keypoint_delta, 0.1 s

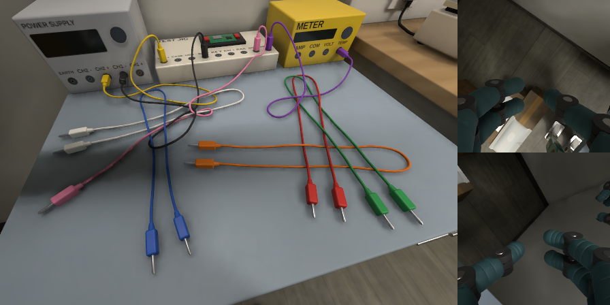R -312 24 137, -79 59 -17, -61 -72 33, 19, tips 0 -18 146, 12 18 146, -12 18 147. L -496 -4 149, -33 94 5, 66 19 72, 18, tips 0 18 146, 12 -18 147, -12 -17 147. Base. Head -15 52. Camera 235, 0 79 61, 100 0 0

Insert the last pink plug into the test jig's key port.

R517515506521503459509505467t500499501i500501501m500500501 L500500500497500497503501503t500500500i500499500m500500500 E501500
